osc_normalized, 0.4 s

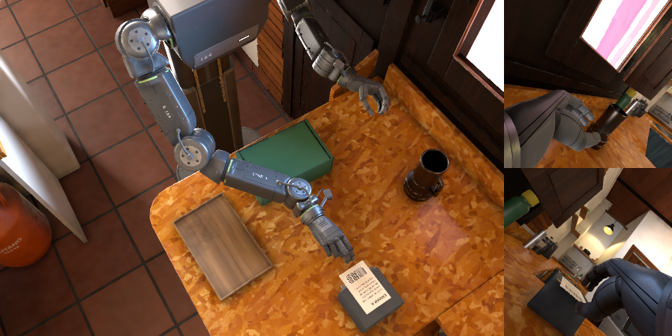R 714 -18 95, 77 1 -64, 64 1 77, 26, tips 13 21 104, 20 59 105, 5 58 105, -8 34 55, -18 32 50. L 441 288 170, 91 -34 -25, -35 -94 -1, 20, tips 12 -23 105, 18 -56 105, 3 -55 105, -10 -56 102, -23 -58 91. Base. Camera 938 -367 1307, -42 21 -89, 52 85 -5

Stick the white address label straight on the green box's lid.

[0.154, 0.012, -0.062, -0.002, 0.000, -0.015, 0.57, 0.000, 0.032, 0.000, 0.000, -0.036, 0.000, 0.000, -0.024, 0.001, 0.001, -0.001, 0.004, -0.001, 0.006, 0.000, 0.000, 0.000, 0.000, 0.000, 0.000, 0.000, 0.50, 0.000, 0.000, 0.000, 0.000, 0.000, 0.000, 0.000, 0.000, 0.000, 0.000, 0.000, 0.000, 0.000, 0.000, 0.000, 0.000, 0.000, 0.000]
